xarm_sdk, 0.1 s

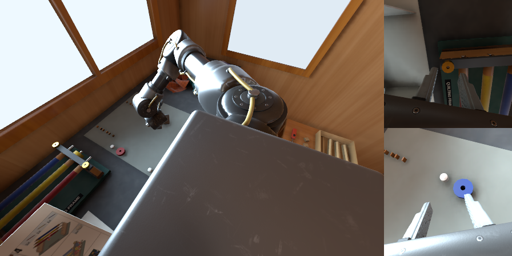R 479 -468 68, 40 -47 -79, -82 -57 -8, 58. L 600 236 172, 0 0 -100, 94 -34 0, 37. Base. Head -64 53. Camera 82 -68 705, 26 -55 -80, -90 -44 0
right.set_servo_cartesian([479.3, -468.3, 68.0, -174.4, -37.6, -58.6])
right.set_gripper_position(446)
left.set_servo_cartesian([600.3, 235.6, 171.8, -179.8, -0.2, 69.9])
left.set_gripper_position(287)
base.move(0.0, 0.0, 0.0)
head.move(-64.2, 52.7)

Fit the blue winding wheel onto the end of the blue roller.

right.set_servo_cartesian([463.5, -492.0, 54.6, -179.0, -43.6, -54.4])
left.set_servo_cartesian([600.6, 236.0, 171.4, -179.8, -0.1, 69.8])
